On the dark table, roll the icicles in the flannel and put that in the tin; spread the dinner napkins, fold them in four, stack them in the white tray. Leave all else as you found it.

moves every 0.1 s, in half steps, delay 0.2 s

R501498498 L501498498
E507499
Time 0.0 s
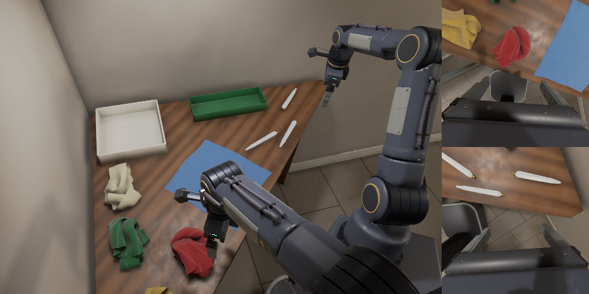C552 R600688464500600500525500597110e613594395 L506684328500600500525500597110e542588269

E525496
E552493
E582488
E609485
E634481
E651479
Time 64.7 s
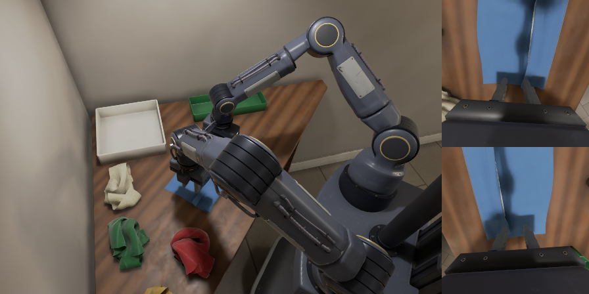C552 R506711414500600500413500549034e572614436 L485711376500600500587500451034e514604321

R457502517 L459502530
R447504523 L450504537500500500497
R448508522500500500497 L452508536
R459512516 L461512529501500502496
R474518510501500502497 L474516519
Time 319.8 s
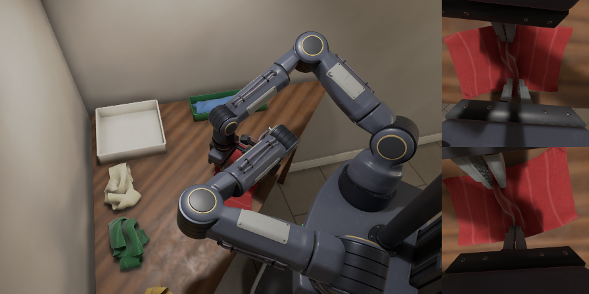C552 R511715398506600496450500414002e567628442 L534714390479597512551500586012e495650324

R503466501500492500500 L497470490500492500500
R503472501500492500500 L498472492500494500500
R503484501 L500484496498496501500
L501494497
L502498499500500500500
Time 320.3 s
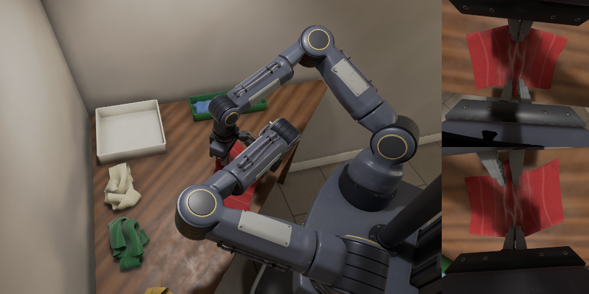C552 R511708398506600497455500410002e569624442 L533707388479597511545500589012e495645322

hold
L502500499
R502498499
hold
R502498499500500500540 L502498499500500500540
R502498499500500500540 L502498499500500500540
R502498499500500500540 L502500499500500500540
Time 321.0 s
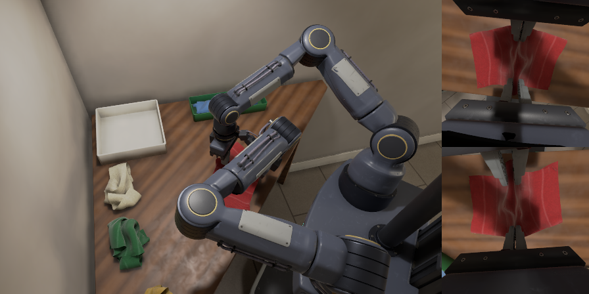C552 R511707398506600497456500410002e569624442 L533706388478597510544500590012e495644322

R500498500500500500540 L502500499500500500540
R500498500500500500540 L500498500500500500540
R501500497500500500540 L500498500500500500535
R501500497501500502540
R502498499501500502528
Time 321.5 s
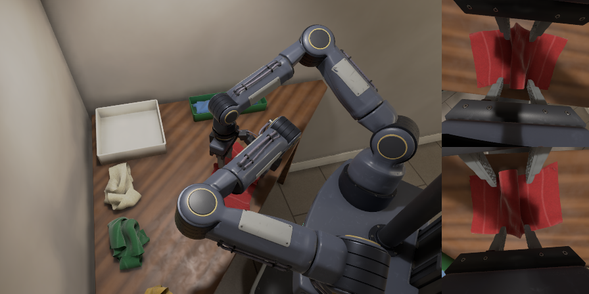C552 R511707399507600497456500410044e569624442 L533706388479597510544500590052e495644322

hold
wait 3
R502496499 L502496499
R501484502 L503484496e501498497
R499472503 L503472494e502490495
R502472508500506500500 L501470490500506500500e500486488
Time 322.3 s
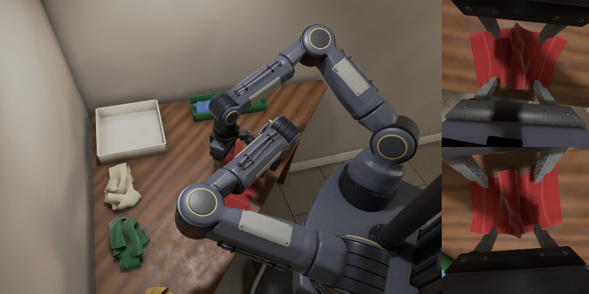C552 R511707398506600497456500410080e569624441 L533706388479597510544500590080e495644322

R507476512499514498500 L498476485500512500500e497488479
R510486513499524498500 L495486482500518500500e493500472
R510492513500530500500 L493492483500524500500
R511496515500532500500 L490496483500526500500
R513498515497534499500 L489500481499526498500
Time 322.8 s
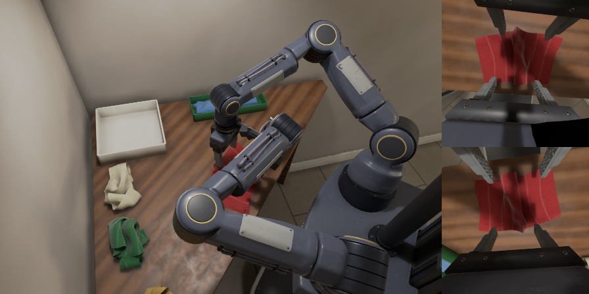C552 R512701401506600496446500416080e573621442 L532700385480597512552500585080e494642317

R513498515497534499500e517498514 L489500481499528498500
R513498515499532498500 L491498480498528501500
R513500515500532500500 L491498480498526501500e495512466
R513500515500534500500 L489498481499526498500
R513498515499532498500 L490500483499526498500
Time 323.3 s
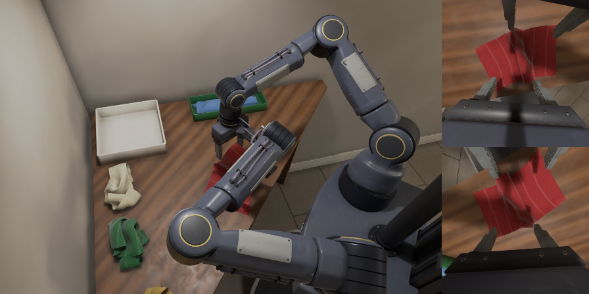C552 R514700405505600493423499436080e577618445 L529699380484597516572501569080e493643307

R514500513499532498500 L490502483499526498500
R514502513500534500500 L490502483499526498500
R516502512500532500500 L489502485500526500500
R517502509499532498500 L488504486498526501500e499514473
R517504509499534498500 L488506486497526499500e499522478
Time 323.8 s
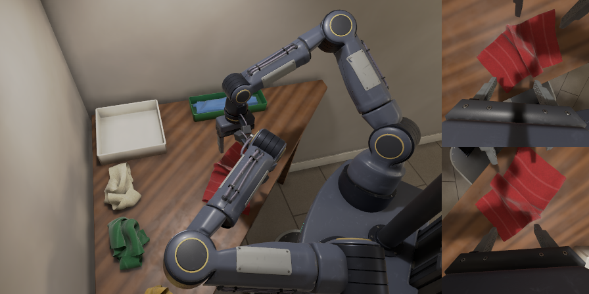C552 R518701410503600491406500467080e584614446 L526700375490598519589500546080e492646295

R517506509500534500500 L487508489497526499500
R517508509501532502500 L488508491497526499500
R517508506500532500500 L488508491496526500500
R518510504502532499500e510494501 L486510492496526500500
R519510501502532499500 L485512494496526500500
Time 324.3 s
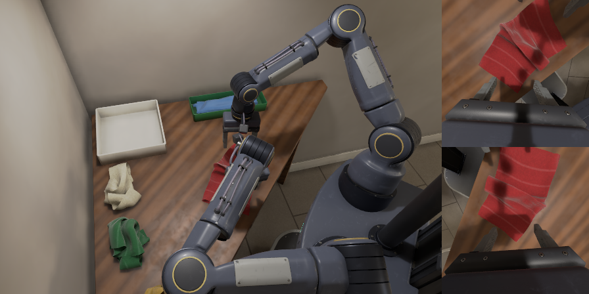C552 R522703413500600490400500498080e588610447 L522702372495598518597500522080e492650290

R519512501502532499500 L485514494496526500500
R519512501503532501500 L485514494496526500500e500516496
R519512501503534501500 L485514494496526500500e499518494
R519512501500534500500 L486514496497526499500e500516496
R519514501500532500500 L485514497496526500500e499512498
